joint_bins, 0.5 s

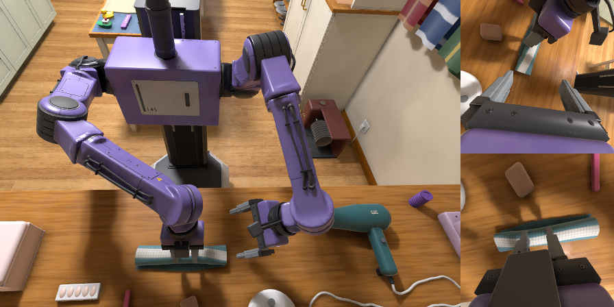R joints 111 -5 69 61 80 88 -143, 585 79 61, 26 -1 -97, -1 -100 1, 37. L joints 145 1 -14 84 71 -95 103, 547 215 127, -6 -59 -81, -98 -14 17, 94. Torso joints 590. Base. Camera 737 146 740, -57 7 -82, 3 100 6

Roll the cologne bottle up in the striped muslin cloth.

133 144 131 180 121 119 167 100 127 128 128 127 128 128 128 255 128 128 128 128
